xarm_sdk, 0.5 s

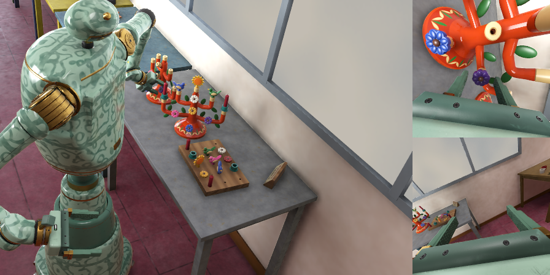R 289 -475 1143, 84 50 -21, 48 -87 -12, 110. L 94 663 907, 61 54 -58, 66 6 75, 58. Base. Camera 643 -1185 2112, -11 79 -61, 96 25 15
right.set_servo_cartesian([288.7, -474.9, 1142.9, -150.5, -76.2, 0.3])
right.set_gripper_position(850)
left.set_servo_cartesian([94.4, 662.6, 907.0, 127.6, -18.7, 117.8])
left.set_gripper_position(447)
base.move(0.0, 0.0, 0.0)

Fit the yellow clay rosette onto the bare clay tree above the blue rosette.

left.set_servo_cartesian([74.5, 641.5, 917.7, 129.6, -19.2, 114.6])
base.move(0.0, -0.1, 0.0)
